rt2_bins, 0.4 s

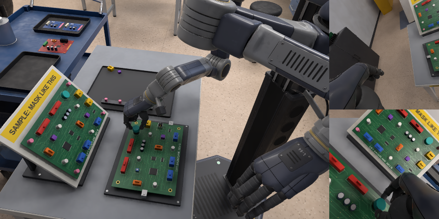R 469 -61 56, 0 0 -100, 95 -30 0, 12, tips 15 27 125, 15 65 126, 6 44 72, -10 40 65, -21 39 59. L 328 383 307, 0 0 -100, -100 0 0, 96, tips 15 12 123, 21 -106 124, 4 -106 125, -13 -107 122, -28 -104 102. Base. Camera 596 540 751, -26 -66 -70, -94 33 4

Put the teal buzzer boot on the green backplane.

0 128 127 122 128 128 128 229 128 128 128 128 128 128 128 128 128 128 128 128 128 128 128 128 128 128 128 128 128 0 128 128 128 128 128 128 128 128 128 128 128 128 128 128 128 128 128 128
